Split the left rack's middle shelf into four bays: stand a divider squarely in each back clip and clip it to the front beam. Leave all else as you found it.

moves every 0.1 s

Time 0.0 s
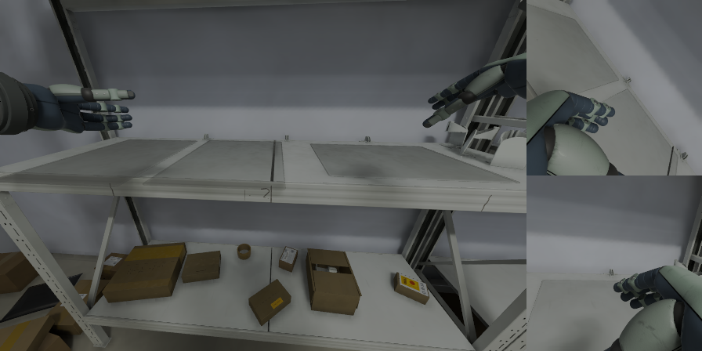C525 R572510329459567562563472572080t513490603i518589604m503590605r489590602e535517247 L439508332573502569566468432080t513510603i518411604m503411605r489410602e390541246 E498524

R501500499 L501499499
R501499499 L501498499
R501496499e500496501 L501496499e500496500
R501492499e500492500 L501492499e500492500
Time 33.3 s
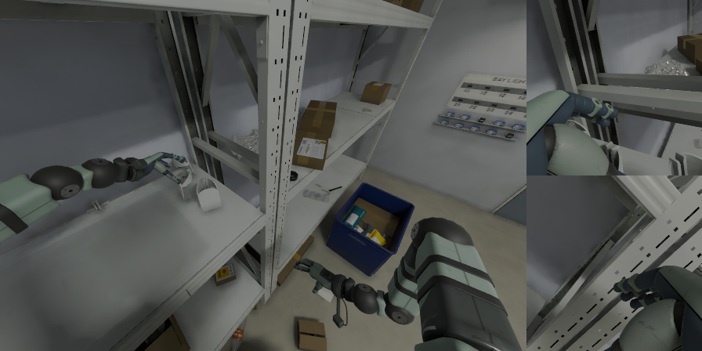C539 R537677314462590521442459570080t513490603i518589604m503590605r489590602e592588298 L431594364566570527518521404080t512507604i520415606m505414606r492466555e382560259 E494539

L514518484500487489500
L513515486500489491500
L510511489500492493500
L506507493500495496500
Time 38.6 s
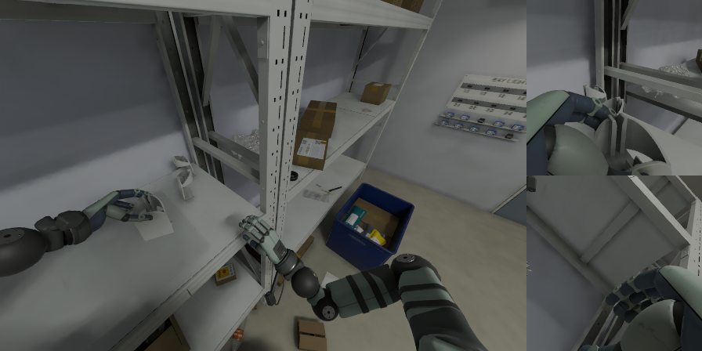C539 R486605317418504557497400503044t513511604i518568605m503567605r490569602e589615291 L426589321571560537536515408045t513492605i519433605m505435605r492464547e372583222 E494539

R491486500505499505500e489506503 L497499487500500501500
hold
hold
hold
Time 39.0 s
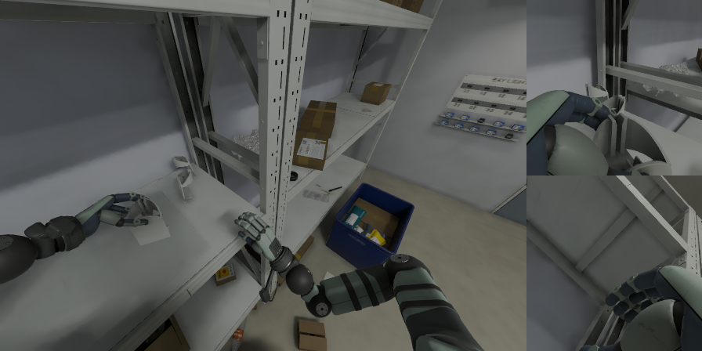C539 R484603317417500556500400500043t513511604i518567605m503567605r490569602e586617292 L425590319570560537536515408045t513492605i519433605m505435605r492464547e372586219 E494539

hold
hold
R501500498 L502498499
R502500498
hold
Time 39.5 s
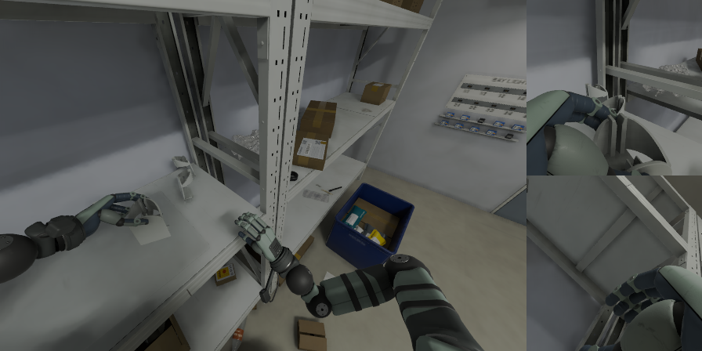C539 R484604317417500556500400500043t513511604i518567605m503567605r490569602e586617292 L425589319571560537536515408045t513492605i519433605m505435605r492464547e372585219 E494539

Lt502463490
hold
hold
B499501501
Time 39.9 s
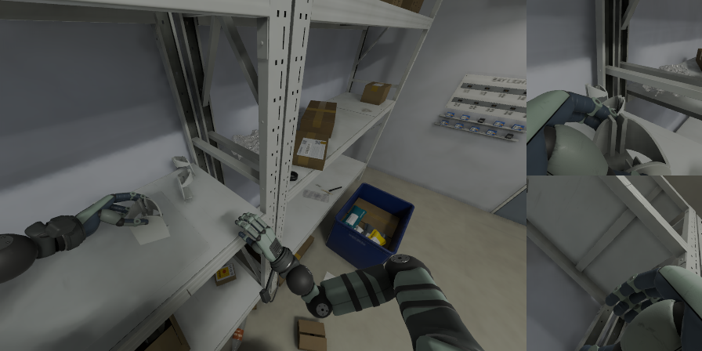C539 R484604317417500556500400500043t513511604i518567605m503567605r490569602e586617292 L425589319571560537536515408045t512492605i519433605m505435605r492464547e372585219 E494539

B496505504
L501498498 B491511508
B486517512
B482522516
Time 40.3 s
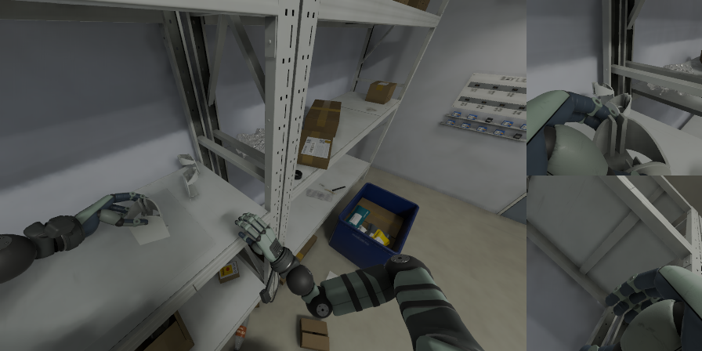C540 R484604316417500556500400500043t513511604i518567605m503567605r490569602e585617290 L425589319570561537536515408045t512492605i519433605m505435605r492464547e371585218 E494539

B477527520
B473532524
B469537527
B466541530
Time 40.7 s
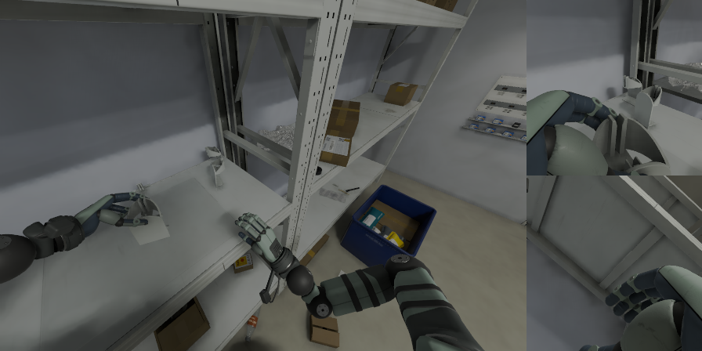C539 R484604316417500556500400500043t513511604i518567605m503567605r490569602e586617291 L425589319570560537536515408045t512492605i519433605m505435605r492464547e371586219 E494539

B463544533
B460546536
B457549538
B455552539
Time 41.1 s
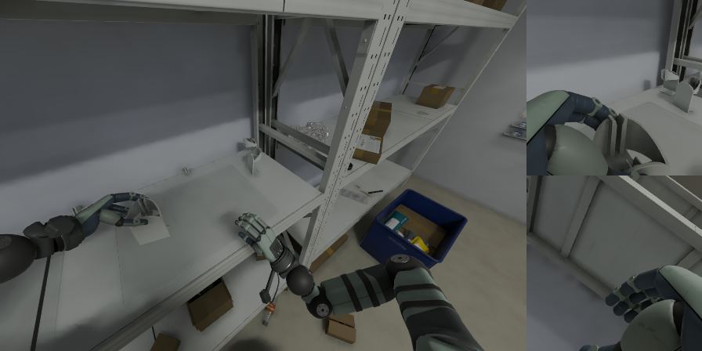C539 R484604316417500556500400500043t513511604i518567605m503567605r490569602e586617291 L425589319571560537536515408045t512492605i519433605m505435605r492464547e372585218 E494539

B454553540
B453554541
B452555542
B453555541
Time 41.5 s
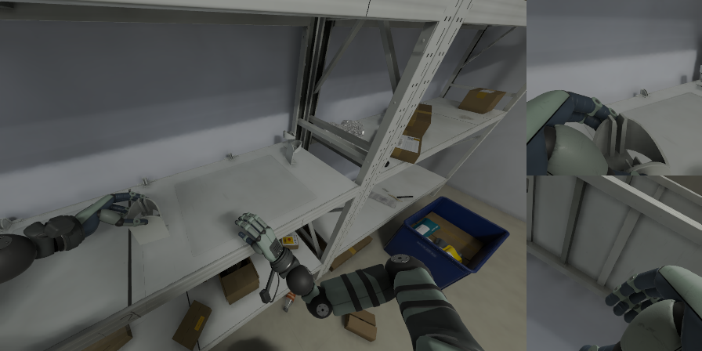C539 R485604317417500556500400500043t513511604i518567605m503567605r490569602e587617291 L425589319571560537536515408045t512492605i519433605m505435605r492464547e372585219 E494539

B454554541
B455552540
B456550539
B458548536
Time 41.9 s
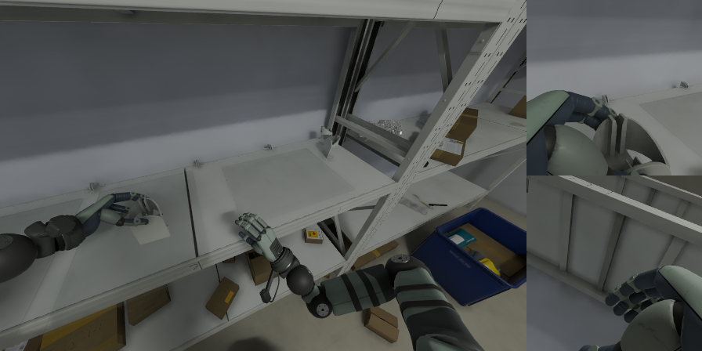C539 R485604317417500556500400500043t513511604i518567605m503567605r490569602e587617292 L426589319571560537536515408045t512492605i519433605m505435605r492464547e372585219 E494539

B461545534
B464542531
B468538529
B472534526
